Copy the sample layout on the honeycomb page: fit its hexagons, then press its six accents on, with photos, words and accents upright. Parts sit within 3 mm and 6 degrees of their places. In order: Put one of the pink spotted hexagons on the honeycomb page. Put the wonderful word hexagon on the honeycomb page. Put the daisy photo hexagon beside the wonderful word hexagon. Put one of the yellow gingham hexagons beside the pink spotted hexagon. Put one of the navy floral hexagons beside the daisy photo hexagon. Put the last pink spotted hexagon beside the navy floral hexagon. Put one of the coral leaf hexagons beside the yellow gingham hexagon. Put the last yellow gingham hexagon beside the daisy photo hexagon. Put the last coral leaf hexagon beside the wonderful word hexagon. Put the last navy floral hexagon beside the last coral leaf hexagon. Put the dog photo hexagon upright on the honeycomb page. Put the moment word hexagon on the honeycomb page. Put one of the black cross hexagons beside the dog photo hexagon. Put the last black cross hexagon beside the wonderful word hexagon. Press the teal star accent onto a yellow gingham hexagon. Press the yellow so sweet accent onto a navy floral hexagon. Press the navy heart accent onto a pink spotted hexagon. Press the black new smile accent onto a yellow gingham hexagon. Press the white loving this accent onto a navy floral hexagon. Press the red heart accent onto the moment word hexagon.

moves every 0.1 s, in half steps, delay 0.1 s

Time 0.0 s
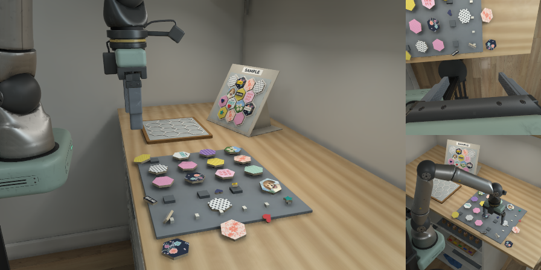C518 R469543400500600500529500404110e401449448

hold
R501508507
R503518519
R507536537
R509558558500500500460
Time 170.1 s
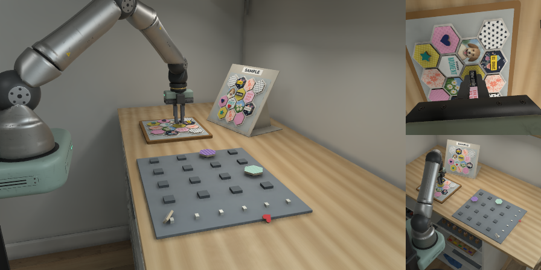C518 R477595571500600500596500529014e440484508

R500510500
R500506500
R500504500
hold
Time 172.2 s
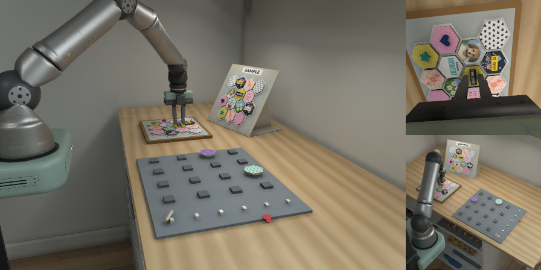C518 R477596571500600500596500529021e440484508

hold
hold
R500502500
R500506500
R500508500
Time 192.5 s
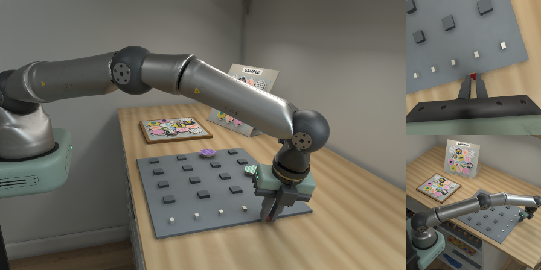C518 R537599405482594529598517507011e467523422

R504478495
R502484494
R501488496
R501496498
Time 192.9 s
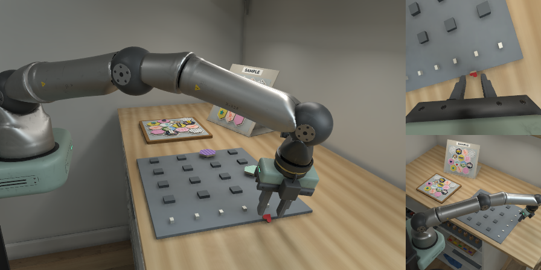C518 R538596404482594529598516507032e467523422

hold
R500500500
hold
R500500500500498500500
R500504500508492497500
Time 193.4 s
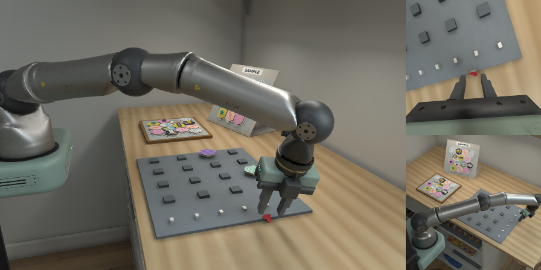C518 R538595404482594529598517507032e467523422

R499508502514488493494
R497512501515488491500
R498516506514488493500
R497518507508492497500
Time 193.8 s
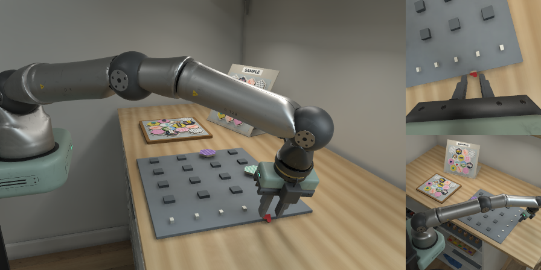C518 R538597404484592535598511516026e466525419

R497516507
R498510506
R499508502
hold
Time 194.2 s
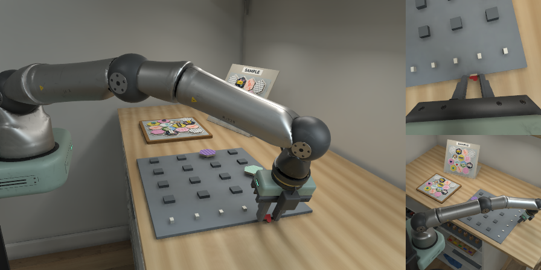C518 R537600405484591538598509520026e466526419

R500500500500500500495
R500500500
hold
hold
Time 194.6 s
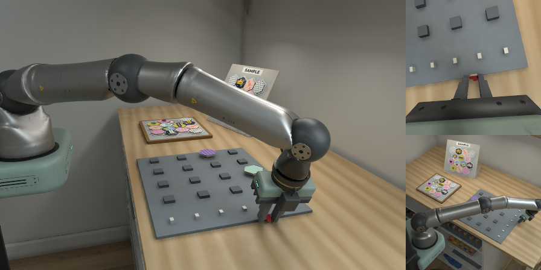C518 R537600405484591538598509520021e466526419

hold
hold
hold
R500502500500500500492
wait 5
R499482502
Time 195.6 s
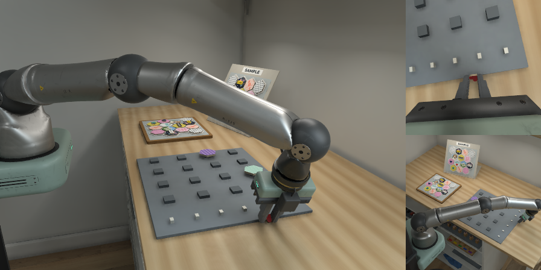C518 R537601405484591538598509520018e466526419

R497460507501498498500
R487442532501490492500
R474438560503478488500
R460452588502468484500
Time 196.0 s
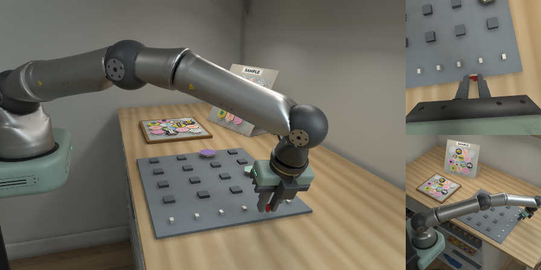C518 R536593408485591538597506523018e464516420

R454478604504462480500e457384543
R448492613504460478500e459402544
R447498615504460478500
R449500611502460479500
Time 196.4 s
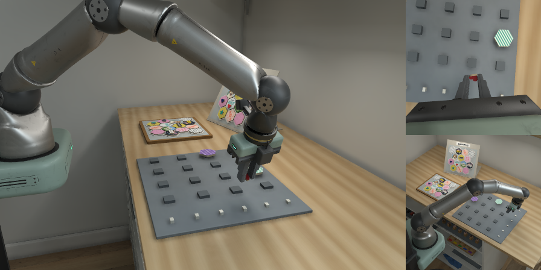C518 R526587431489592537587491549018e455490429

R450500614502460479500
R449500615502460479500
R449500611502460479500
R449500611502460479500e470466520
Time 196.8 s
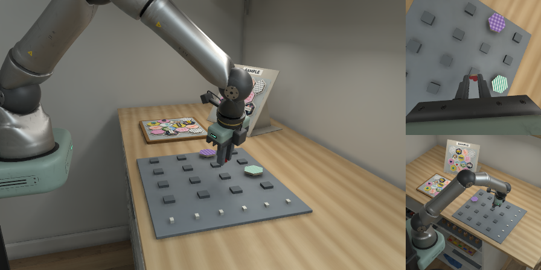C518 R514587456494593535565477573018e447476436

R449500611500460478500e474476500
R451500612500460478500e482488486
R451498612500460478500e490494494
R450500614499460480500e497494507
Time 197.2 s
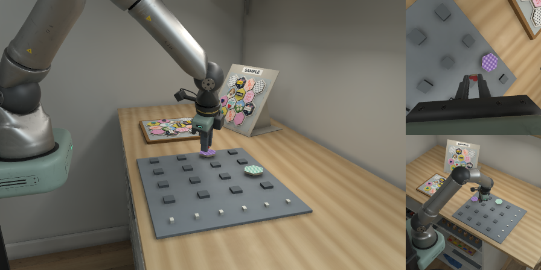C518 R502587484499594534530468590018e441470438

R450500614499460480500e501492530
R450500614497460480500
R450498614497460480500
R450498614497460480500
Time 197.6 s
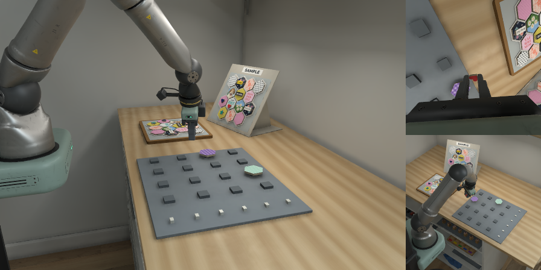C518 R490587510504594533496468594018e440468448

R452500610497460480500
R451500612496460479500
R451500612495460481500
R450500614493460480500
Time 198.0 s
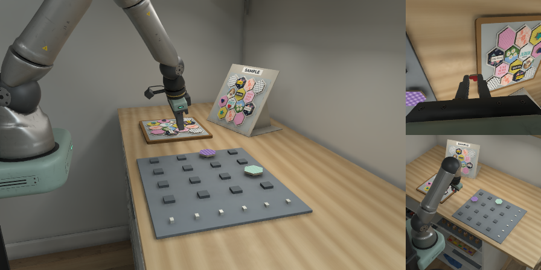C518 R480587532508594532465473590018e439466461

R451500612493460480500
R448502613493460480500
R452508608493460480500e473508593
R460516594493460480500e476514585
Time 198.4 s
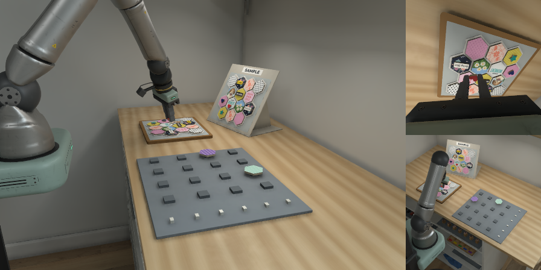C518 R469587557513595530436485575018e436467482

R468524573494462483500e482520572
R480530544494472487500e490518552
R490530520497482490500e497514533
R498516506500492496500
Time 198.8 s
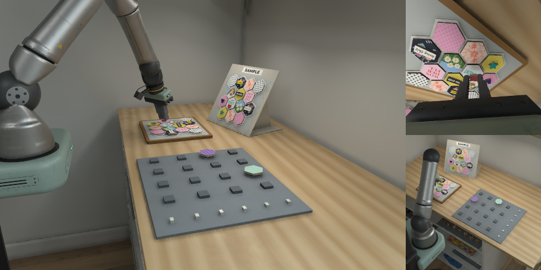C518 R461593574517594529416499554018e432471499

R500504500
R501500498500500500500
hold
hold
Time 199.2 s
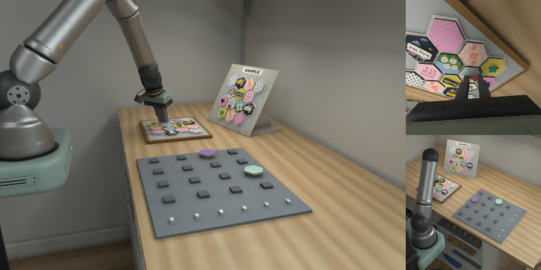C518 R461594574518594529414500552018e432471500

hold
R498506499
R497512497
R498512499
R500510500
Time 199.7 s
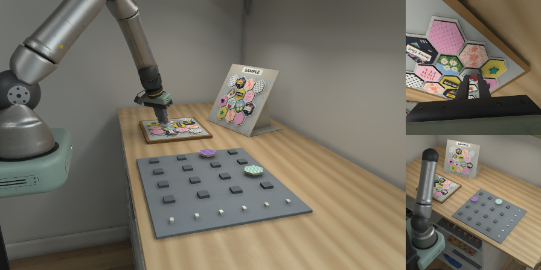C518 R461596574518594529414500552018e432472501

R502508501
hold
hold
hold
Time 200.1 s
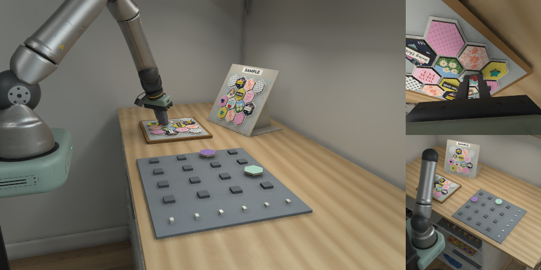C518 R461597574518594529414500552018e432473502

R499500502500500500510
R499500502500500500506
hold
hold
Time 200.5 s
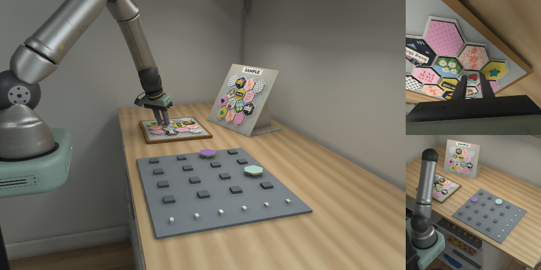C518 R461597574518594529414500552024e432473502

R500496500494500504500
R498488499484500509500
R499486497475500514500
R496492499474500516500
